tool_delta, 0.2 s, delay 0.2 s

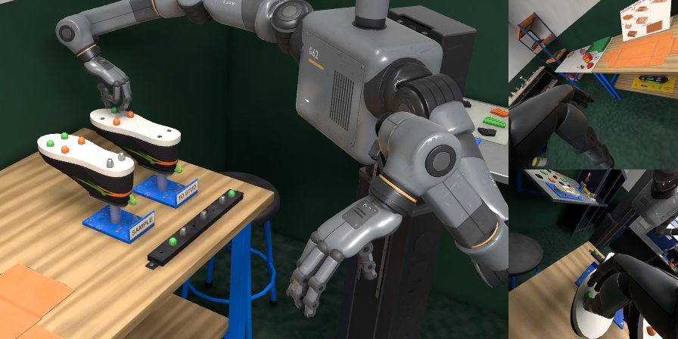R -338 776 1704, -1 100 0, 94 1 -35, 22, tips 16 27 124, 25 66 125, 6 66 124, -13 40 66. L 141 596 751, 0 100 0, 89 0 45, 96, tips 17 13 122, 29 -106 123, 6 -107 125, -18 -107 121. Base. Camera 978, 2 49 87, 100 -5 0

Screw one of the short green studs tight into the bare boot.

R500497498500500388501t500499500i500499500m500500500r500500501 L500501500 B500500500
